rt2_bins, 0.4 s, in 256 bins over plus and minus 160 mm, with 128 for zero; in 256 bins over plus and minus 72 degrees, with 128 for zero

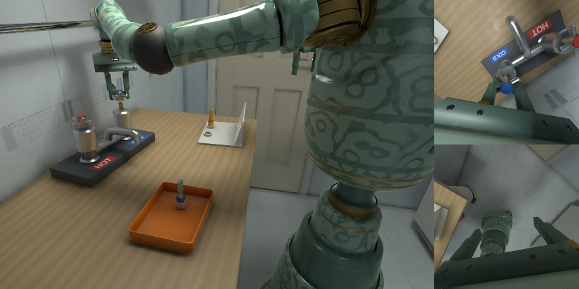R 414 -231 203, 0 0 -100, 0 -100 0, 110. L 528 480 173, -1 0 -100, 18 98 0, 33. Base. Camera -266 698 409, 72 -53 -45, -58 -81 3

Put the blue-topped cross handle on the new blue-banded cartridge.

0 128 128 128 128 128 128 0 128 128 126 128 128 128 200 128 128 128
